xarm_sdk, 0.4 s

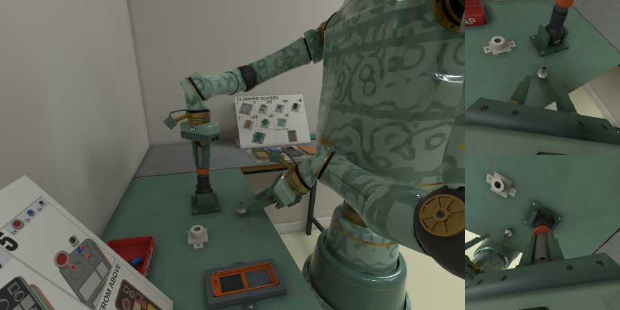R 474 -68 138, 0 0 -100, 78 -62 0, 21. L 325 19 52, 68 -36 -64, -46 -89 0, 46. Base. Camera 400 539 374, -2 -94 -33, -100 3 -2
right.set_servo_cartesian([474.5, -68.0, 138.0, 179.9, 0.1, 51.5])
right.set_gripper_position(165)
left.set_servo_cartesian([325.4, 19.4, 52.2, 179.7, -50.5, -27.1])
left.set_gripper_position(357)
base.move(0.0, 0.0, 0.0)

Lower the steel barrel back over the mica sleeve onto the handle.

right.set_servo_cartesian([474.8, -68.0, 135.5, 179.9, 0.1, 51.5])
right.set_gripper_position(389)
left.set_servo_cartesian([325.7, 19.4, 52.0, 179.7, -50.4, -27.1])
base.move(-0.1, 0.0, 0.0)
